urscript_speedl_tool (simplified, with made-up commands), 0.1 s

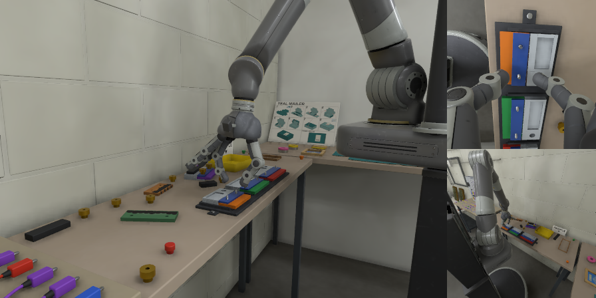R 32 208 785, -10 99 -6, -89 -7 46, 34, tips 0 -30 176, 30 124 157, 0 27 178, -30 124 157. Base. Camera 1085, 0 17 99, 100 -1 0

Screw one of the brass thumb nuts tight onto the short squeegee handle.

speedl(in_tool([0.022, 0.002, -0.028, 0.01, 0.01, -0.17]), a=5)
rq_move(197)
set_thumb([0.000, 0.000, 0.000])
set_index([0.000, 0.000, 0.000])
set_middle([0.000, 0.000, 0.000])
set_ring([0.000, 0.000, 0.000])
set_base([0.000, 0.000, 0.00])
